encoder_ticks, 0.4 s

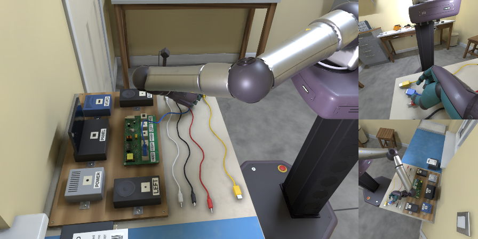R joints -32 99 -69 68 -135 -100 6, 444 -118 42, -27 -65 -71, -92 39 0, 14, tips 15 27 124, 16 68 125, 7 43 74, -10 40 66, -22 39 59. Torso joints 709. Base. Camera 545 690 656, -5 -74 -68, -100 4 3
1686,3171,1259,2827,512,906,2112,14,15,27,124,16,68,125,7,43,74,-10,40,66,-22,39,59,709,0,0,2048

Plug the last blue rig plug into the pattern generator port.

1700,3201,1271,2842,521,957,2092,14,15,25,124,15,68,125,7,44,74,-10,40,66,-22,39,60,709,0,0,2048
